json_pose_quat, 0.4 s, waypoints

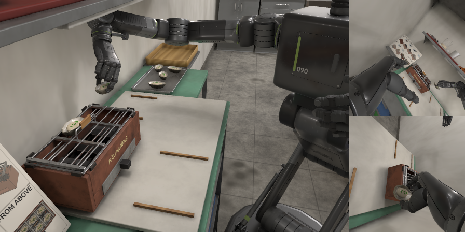R 552 -450 1034, 42 -3 -91, -5 100 -6, 26, tips 15 19 124, 15 74 125, 6 45 62, -10 42 56, -22 42 51. L 447 199 1203, 8 -97 -23, -99 -10 8, 96, tips 15 12 123, 21 -106 124, 4 -106 125, -13 -107 122, -28 -104 102. Base. Camera 917 360 1397, -55 -68 -49, -77 63 -1
{"right": {"position": [0.552, -0.450, 1.034], "rotation": [0.215, -0.033, 0.976, -0.025], "gripper": 0.026, "thumb": [0.015, 0.019, 0.124], "index": [0.015, 0.074, 0.125], "middle": [0.006, 0.045, 0.062], "ring": [-0.010, 0.042, 0.056], "little": [-0.022, 0.042, 0.051]}, "left": {"position": [0.447, 0.199, 1.203], "rotation": [0.436, 0.599, -0.509, 0.439], "gripper": 0.096, "thumb": [0.015, 0.012, 0.123], "index": [0.021, -0.106, 0.124], "middle": [0.004, -0.106, 0.125], "ring": [-0.013, -0.107, 0.122], "little": [-0.028, -0.104, 0.102]}, "base": [0.000, 0.000, 0.000]}

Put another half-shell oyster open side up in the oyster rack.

{"right": {"position": [0.584, -0.424, 1.042], "rotation": [0.213, -0.142, 0.967, -0.004], "gripper": 0.011, "thumb": [0.017, 0.030, 0.123], "index": [0.016, 0.064, 0.124], "ring": [-0.011, 0.043, 0.056], "little": [-0.021, 0.041, 0.051]}, "left": {"rotation": [0.436, 0.598, -0.509, 0.440]}}
